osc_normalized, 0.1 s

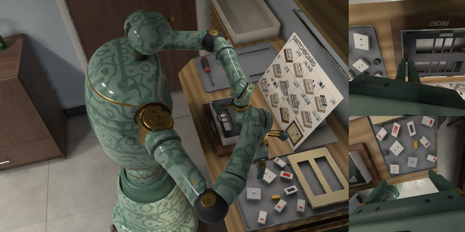R 384 -337 197, 0 0 -100, 0 -100 0, 110. L 416 -117 111, 1 0 -100, 29 96 1, 8. Base. Camera 85 -1005 1242, 6 67 -74, 97 -21 -11

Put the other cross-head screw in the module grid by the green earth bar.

[0.000, 0.000, 0.000, 0.000, 0.000, 0.000, -1.00, -0.002, 0.001, -0.015, 0.000, 0.000, 0.000, 1.00, 0.000, 0.000, 0.000]
